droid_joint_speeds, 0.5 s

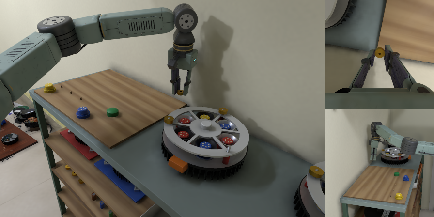R joints -35 102 82 80 86 95 124, 834 -54 85, 13 2 -99, -18 98 0, 24. Torso joints 619. Base. Camera 208 -468 433, 68 53 -50, 64 -76 7

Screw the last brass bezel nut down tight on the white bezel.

[0.26, 0.20, 0.00, 0.16, -0.20, 0.19, -1.53, 0.83, 0.000, 0.000, 0.000, 0.000]
